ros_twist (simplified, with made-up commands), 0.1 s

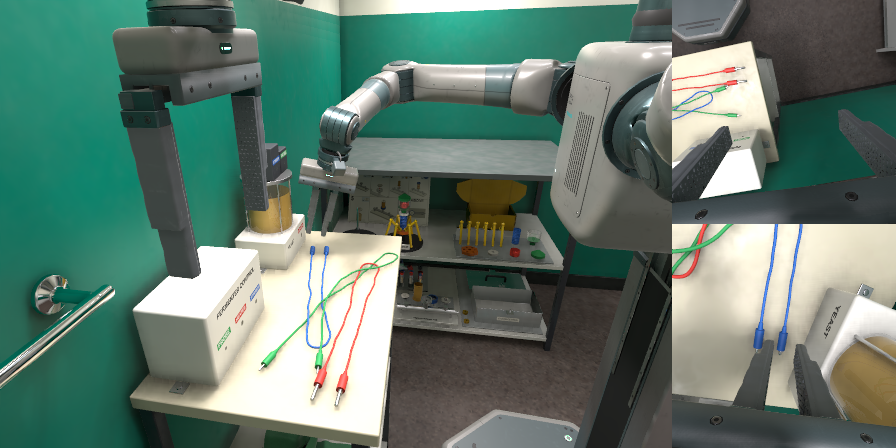R 623 -103 73, 25 -1 -97, 94 25 24, 25. L 538 443 335, 0 0 -100, 0 100 0, 128. Camera 350 751 490, 23 -88 -41, -97 -24 -3

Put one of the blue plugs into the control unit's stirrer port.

right_twist: {linear: {x: 0.034, y: -0.009, z: -0.128}, angular: {x: -0.01, y: 0.01, z: -0.09}}
right_gripper: {position: 0.025}
left_twist: {linear: {x: 0.000, y: 0.000, z: 0.000}, angular: {x: 0.00, y: 0.00, z: 0.00}}
left_gripper: {position: 0.128}
